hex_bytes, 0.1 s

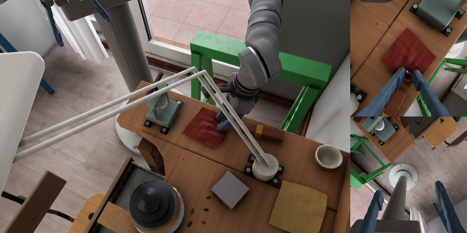R -304 490 553, 0 100 0, -84 0 -54, 124. L 59 707 365, -27 96 -4, 0 4 100, 18. Camera 731, -10 87 48, 99 11 0

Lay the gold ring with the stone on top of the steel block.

80080080080080080000082C8317FE8337A87B8E50
